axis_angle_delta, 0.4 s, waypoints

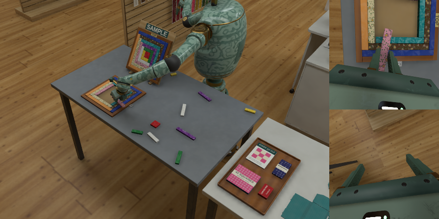R 492 -516 154, 33 -19 -93, -43 -90 3, 110. L 414 643 77, 41 -22 -88, -45 -89 1, 20. Base. Camera -474 1837 1313, 32 -67 -67, -90 -44 0

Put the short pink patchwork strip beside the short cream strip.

right position: 0.0 0.0 0.0
left position: 10.3 -1.9 -0.9; rotation: 0.04 0.02 1.00 11.5; gripper: 1.1
base: 0.0 0.0 0.0
